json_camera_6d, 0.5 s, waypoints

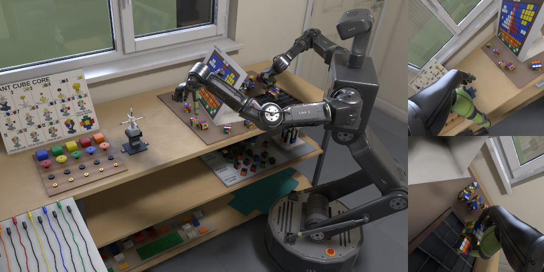R 354 -276 2109, 22 65 72, -63 -47 62, 18, tips 17 24 106, 18 70 107, 6 45 63, -10 43 55, -22 41 51. L -58 -125 1582, -3 81 58, 48 53 -70, 96, tips 15 12 123, 21 -106 124, 4 -106 125, -13 -107 122, -28 -104 102. Base. Camera 1086, 3 -82 -58
{"right": {"position": [0.354, -0.276, 2.109], "rotation": [-0.744, 0.592, -0.311, -0.632, -0.471, 0.616], "gripper": 0.018, "thumb": [0.017, 0.024, 0.106], "index": [0.018, 0.070, 0.107], "middle": [0.006, 0.045, 0.063], "ring": [-0.010, 0.043, 0.055], "little": [-0.022, 0.041, 0.051]}, "left": {"position": [-0.058, -0.125, 1.582], "rotation": [0.879, -0.258, 0.401, 0.476, 0.526, -0.705], "gripper": 0.096, "thumb": [0.015, 0.012, 0.123], "index": [0.021, -0.106, 0.124], "middle": [0.004, -0.106, 0.125], "ring": [-0.013, -0.107, 0.122], "little": [-0.028, -0.104, 0.102]}, "base": [0.000, 0.000, 0.000]}

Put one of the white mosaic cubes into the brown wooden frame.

{"right": {"position": [0.364, -0.257, 2.102], "rotation": [-0.814, 0.537, -0.223, -0.523, -0.511, 0.682], "gripper": 0.003, "thumb": [0.018, 0.034, 0.103], "index": [0.019, 0.060, 0.104], "middle": [0.006, 0.045, 0.063], "ring": [-0.010, 0.044, 0.055], "little": [-0.021, 0.041, 0.051]}, "left": {"position": [-0.058, -0.125, 1.581], "rotation": [0.879, -0.259, 0.401, 0.476, 0.527, -0.704], "gripper": 0.096, "thumb": [0.015, 0.012, 0.123], "index": [0.021, -0.106, 0.124], "middle": [0.004, -0.106, 0.125], "ring": [-0.013, -0.107, 0.122], "little": [-0.028, -0.104, 0.102]}, "base": [0.000, 0.000, 0.000]}
